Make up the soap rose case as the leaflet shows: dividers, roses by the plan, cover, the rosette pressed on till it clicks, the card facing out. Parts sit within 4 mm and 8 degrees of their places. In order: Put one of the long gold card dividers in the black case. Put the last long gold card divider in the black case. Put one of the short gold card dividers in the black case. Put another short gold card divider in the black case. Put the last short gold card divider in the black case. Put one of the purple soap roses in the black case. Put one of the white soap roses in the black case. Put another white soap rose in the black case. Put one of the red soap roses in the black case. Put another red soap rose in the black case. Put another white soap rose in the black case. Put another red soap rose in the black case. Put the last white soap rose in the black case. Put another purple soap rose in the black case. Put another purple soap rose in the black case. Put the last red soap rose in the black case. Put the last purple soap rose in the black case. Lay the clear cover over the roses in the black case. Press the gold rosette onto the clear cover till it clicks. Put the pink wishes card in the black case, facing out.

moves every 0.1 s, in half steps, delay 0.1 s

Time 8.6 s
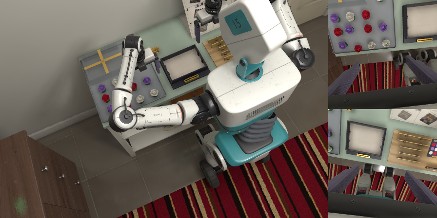C566 R526787466500600500590500544128e591749489 L447798420500600500590500544128e440738345

hold
B500500502
B500500507
B500500514
B500500522
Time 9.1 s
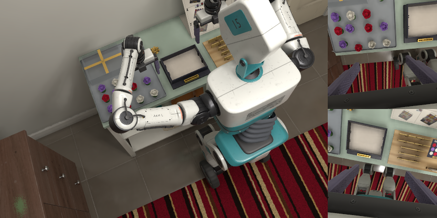C566 R525787465500600500589500545128e590749489 L447798418500600500589500545128e440738344

B500500529
L500500498 B500500535
B500500542
R498500498 B500500548
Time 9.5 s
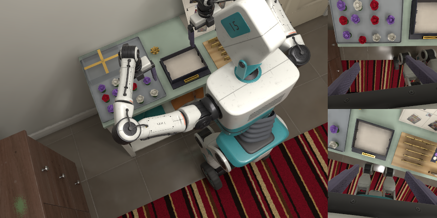C566 R517787461500600500585500553128e581749491 L444798407500600500585500553128e443738334

B500500554
L498500498 B500500559
B500500564
B500500568
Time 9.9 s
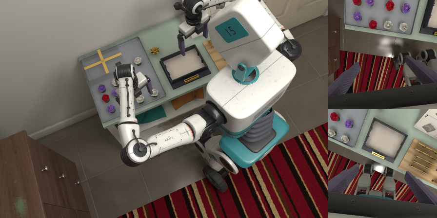C566 R504787452500600500575500567128e563749492 L441798386500600500575500567128e453738315

B500500572
B500500576
B500500579
B500500581
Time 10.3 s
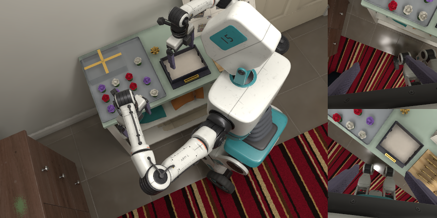C566 R490787436500600500558500582128e539749489 L443798358500600500558500582128e470739292

B500500582
B500500583
B500500583
B500500583
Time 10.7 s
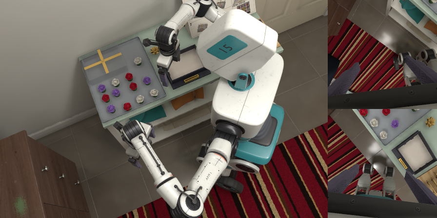C566 R477787413500600500533500595128e507749475 L454798325500600500533500595128e502739267

B500500583
B500500581
B500500578
B500500575
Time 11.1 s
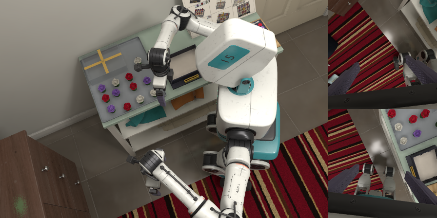C566 R472787393500600500511500599128e490749463 L469798302500600500511500599128e525739257

B500500573
B500500569
B500500564
B500500559
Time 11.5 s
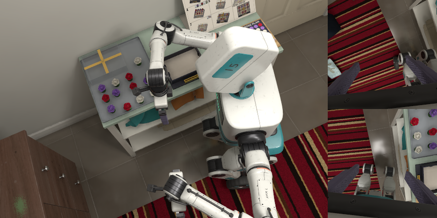C566 R472787373500600500490500599128e474749444 L489798283500600500490500599128e553739251

B500500554
B500500548
B500500541
L498500502 B500500535
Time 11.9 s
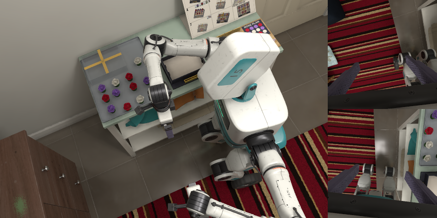C566 R474787359500600500474500597128e465749428 L505798273500600500474500597128e575739251

B500500529
B500500522
B500500514
R498500502 B500500507
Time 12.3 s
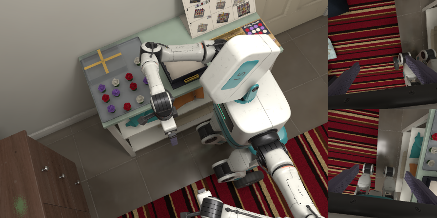C566 R477787351500600500466500594128e461749419 L514798268500600500466500594128e587738253

B505500502
B516500500
B531500500
B545500500
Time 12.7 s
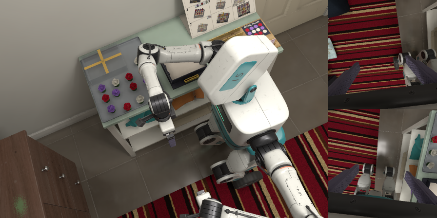C566 R473786350500600500466500594128e458749417 L511798267499600500466500594128e585738252

L496502500 B554500500
B557500500
B554500500
B546500500
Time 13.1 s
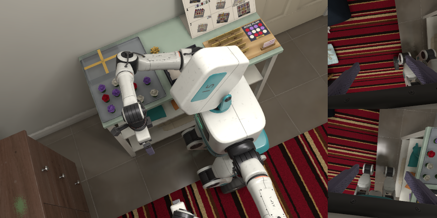C566 R448787340500600500466500594128e432749407 L486798257500600500466500594128e559738243

B535500500
B520500500
B505500499
B498500495
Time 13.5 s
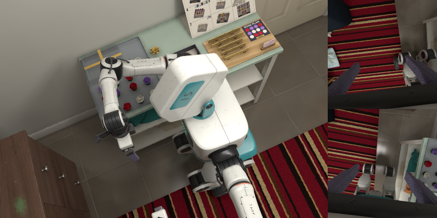C566 R438787337500600500466500594128e422749404 L476798254500600500466500594128e549738239

B498500488
B500500481
B501500475
R500500502 L498500500 B501500469
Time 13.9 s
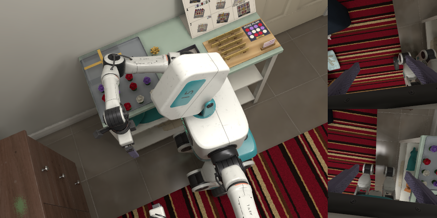C566 R437787341500600500470500595128e424749408 L472798256500600500470500595128e546738239

B500500463
L498500502 B500500458
B500500452
B501500447
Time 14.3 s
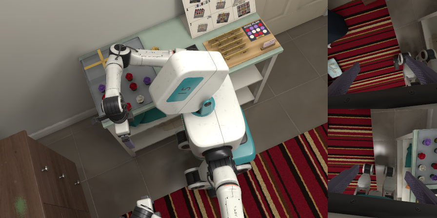C566 R435787354500600500483500599128e431749422 L457798265500600500483500599128e526738237

B500500441
R500500502 B500500437
B500500433
B500500429
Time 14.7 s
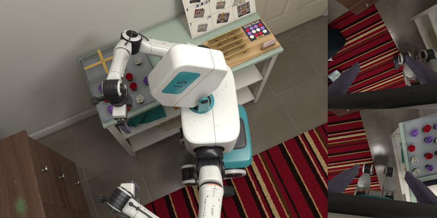C566 R434787369500600500499500600128e439749435 L441798278500600500499500600128e508738239

B500500426
B500500423
L500500502 B500500420
B500500418
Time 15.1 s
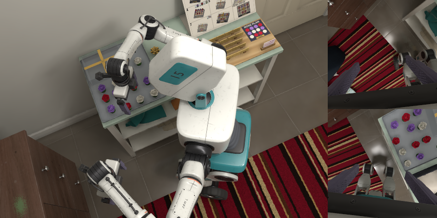C566 R437787393500600500525500597128e462749457 L421798303500600500525500597128e473737249

B500500417
B500500416
B500500416
B500500416
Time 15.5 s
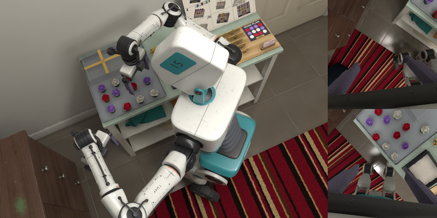C566 R447787415500600500549500587128e487749471 L408798332500600500549500587128e444737267

B500500416
B500500417
B500500419
B500500421
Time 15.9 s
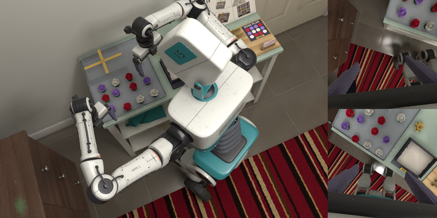C566 R459787432500600500567500574128e508749477 L403798360500600500567500574128e427737285

B500500423
B500500426
B500500430
B500500434
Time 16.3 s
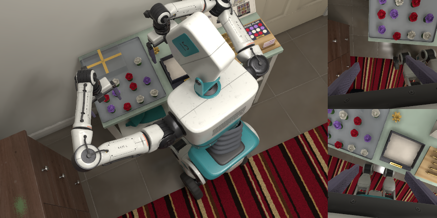C566 R476787445500600500582500557128e534749478 L405798388500600500582500557128e410737310

B500500438
B500500442
B500500447
L498500498 B500500453
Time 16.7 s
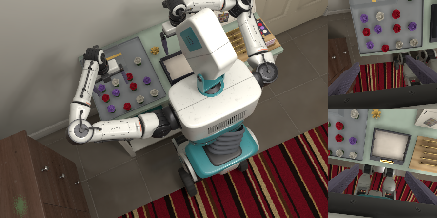C566 R491787453500600500591500541128e555749475 L411798410500600500591500541128e401737334

B500500459
B500500465
R498500500 B500500470
B500500476
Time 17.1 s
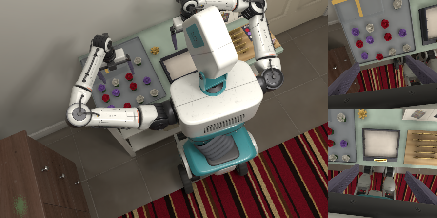C566 R502787457500600500596500529128e568749470 L417798424500600500596500529128e398738350

B500500483
L498500498 B500500490
hold
hold
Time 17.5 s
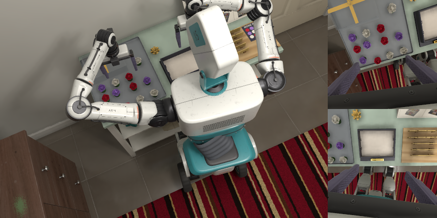C566 R506787458500600500597500525128e574749468 L419798428500600500597500525128e397738357

hold
hold
R507500511500506500460e514488498
R518500522500516500460e529478495
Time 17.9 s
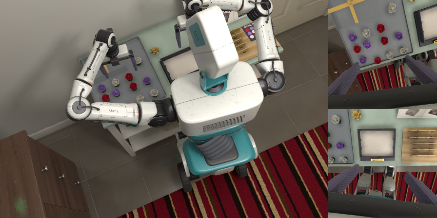C566 R506787459500600500597500523128e575748467 L419798428500600500597500525128e397738357

R528500535500526500460e543470491
R535502546500532500500e552466488
R540502555500536500500e554464484
R542504555500538500500e550470484
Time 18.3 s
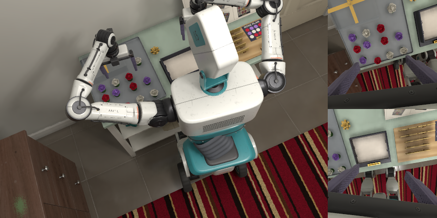C566 R513787468500600500600500500105e585741465 L419798428500600500597500525128e397738357

R542506555500538500460e544486489
R542510557500538500460
R542514557502538500460
R544516557502538500474
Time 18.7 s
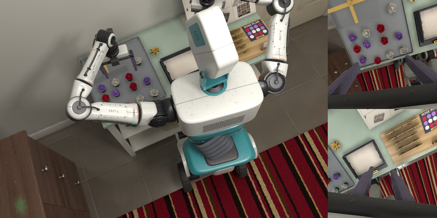C566 R521789479500600499597500475038e592740464 L419798428500600500597500525128e397738357

R542520555500538500500
R542526555500538498500
R542532557500538498500
R542536557502538500500
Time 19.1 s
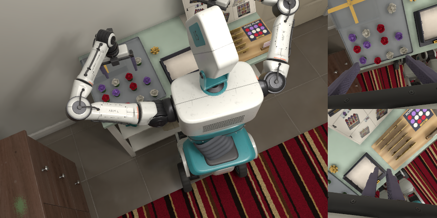C566 R532795493500600499584500445021e599744464 L419798428500600500597500525128e397738357

R542542555502538500500
R542550555500538500500
R542562555500538500500e520524504
R540574555502536500500e518526504
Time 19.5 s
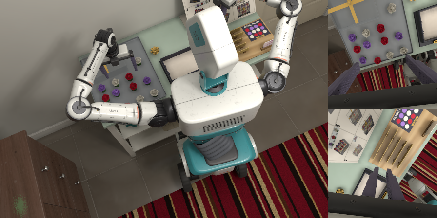C566 R540804503500600499567500426021e603748465 L419798428500600500597500525128e397738357

R537584550502534500500
R531594544500530500500
R526602535500522500500
R519606526502516500500
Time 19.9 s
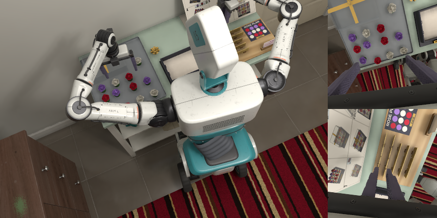C566 R548826515500600499546499411021e606759467 L419798428500600500597500525128e397738357

R512602517502512500500
R507596509502508500500
R504574504
R502548502
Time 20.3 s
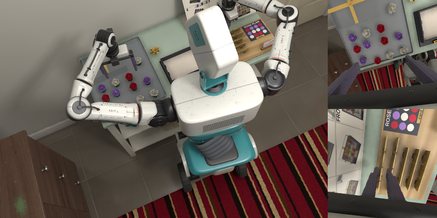C566 R550846517500600500540500408021e606768468 L419798428500600500597500525128e397738357

R500522502
R500506500
hold
hold
R498516500
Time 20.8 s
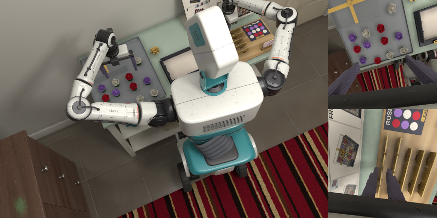C566 R551849517500600500540500408021e606769468 L419798428500600500597500525128e397738357

R498534498
R500542498
R500534500
R500520500
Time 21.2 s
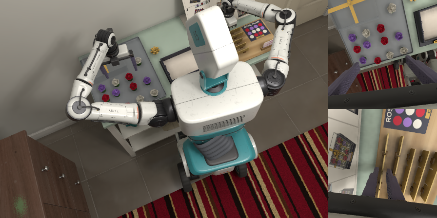C566 R550856517500600500540500408021e606772468 L419798428500600500597500525128e397738357

hold
hold
R500500500500502500478
hold
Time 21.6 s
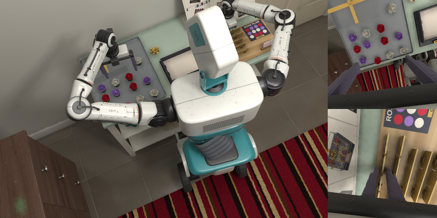C566 R550858517500600500540500408021e606773469 L419798428500600500597500525128e397738357

hold
hold
hold
hold
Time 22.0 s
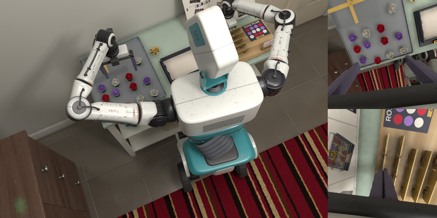C566 R550858517500600500539500408002e606773469 L419798428500600500597500525128e397738357

R498480500
R496456500
R489428493
R476414483
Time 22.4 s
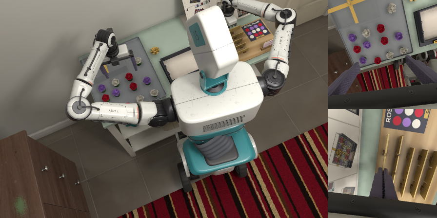C566 R550851517500600500539500408002e606771468 L419798428500600500597500525128e397738357

R451420468500500498500
R429438454
R415458446500498496500
R410472444
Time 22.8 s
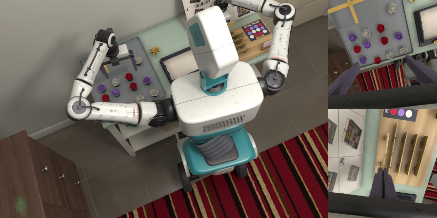C566 R535835508501600501540501408002e599762469 L419798428500600500597500525128e397738357

R408486441498500498500
R408494439
R406500439500500498500e427486502
R406504439
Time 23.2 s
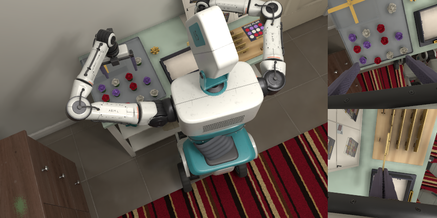C566 R518833496503600501540499408002e588761471 L419798428500600500597500525128e397738357

R406510441502500500500
R408518443502500500500
R415528446
R427540454500500498500
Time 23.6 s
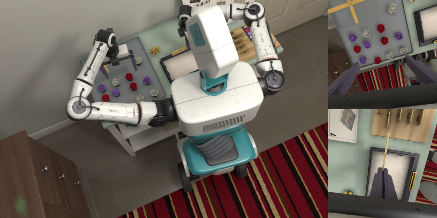C566 R495837482505600502540500408002e566761469 L419798428500600500597500525128e397738357

R453542471
R477536485
R494522495
hold
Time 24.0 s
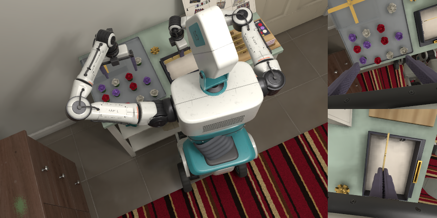C566 R489844478506600502540499408002e559765468 L419798428500600500597500525128e397738357

hold
hold
R500508500
R502516500
R502518500
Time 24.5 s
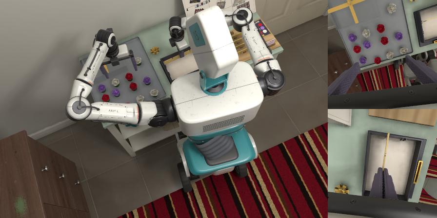C566 R489845478505600502540500408002e559766468 L419798428500600500597500525128e397738357

R500514502
R496510500
R494508497502500502500
R496508498500500504500
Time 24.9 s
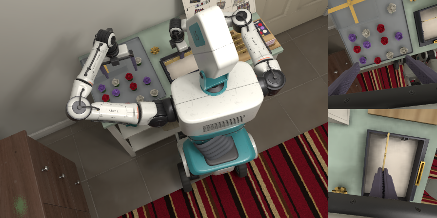C566 R488848478505600502540499408002e558767468 L419798428500600500597500525128e397738357

R498510500497498506500
R498516500497498506500
R500522498497500506500
R500526498
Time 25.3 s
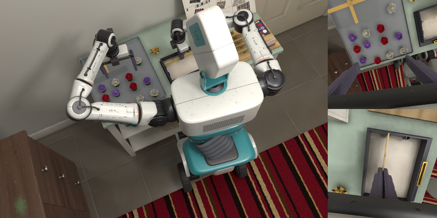C566 R488851478501600501540500408002e561770469 L419798428500600500597500525128e397738357

R500526500
R500522500
R500516500
R500510500
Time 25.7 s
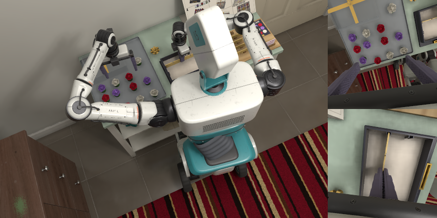C566 R488856478500600500540500408002e561772469 L419798428500600500597500525128e397738357

hold
hold
hold
R502500500500500500520
hold
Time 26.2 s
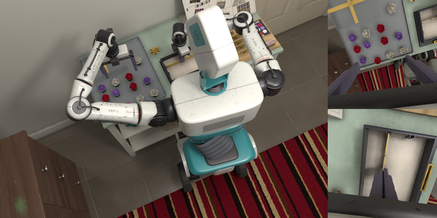C566 R488857478500600500540500408002e561773469 L419798428500600500597500525128e397738357

hold
hold
hold
hold
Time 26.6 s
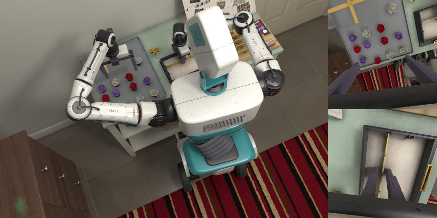C566 R489857478500600500540500408022e561773469 L419798428500600500597500525128e397738357

R500490500
R500470500
R504444502
R509418505
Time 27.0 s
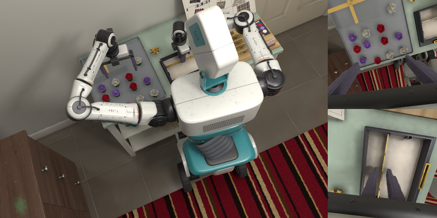C566 R489852478500600500540500408022e562771469 L419798428500600500597500525128e397738357

R525410513
R548414523
R571430532
R584450540
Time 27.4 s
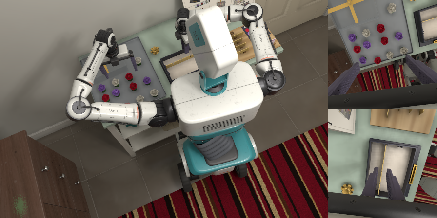C566 R499832482500600501540501408022e573760470 L419798428500600500597500525128e397738357

R592468545
R597480547e583488497
R599490547e581492493
R599500547
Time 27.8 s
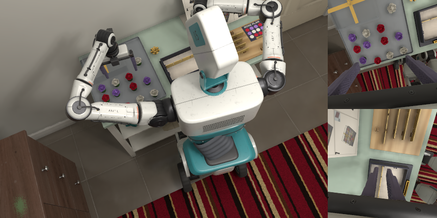C566 R517827491499600501540501408022e587758470 L419798428500600500597500525128e397738357

R597508547
R597516547
R595528547
R592542545
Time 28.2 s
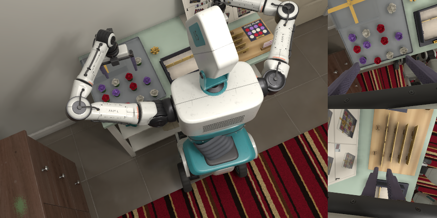C566 R541830503500600500540500408022e607761467 L419798428500600500597500525128e397738357

R576558537
R555574526
R534574516
R515556508
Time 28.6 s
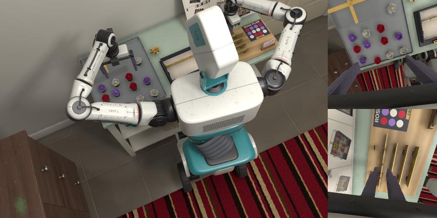C566 R553843508500600500540500408022e614766465 L419798428500600500597500525128e397738357

R506532503e498506502
R500514502
hold
hold
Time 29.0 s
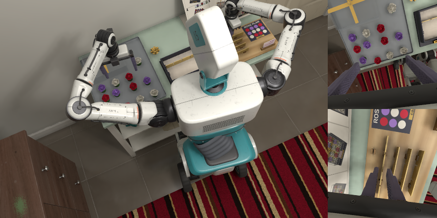C566 R554849509500600500540500408022e614769465 L419798428500600500597500525128e397738357

hold
R498516498
R498534498
R498540498
R500534500500502500500
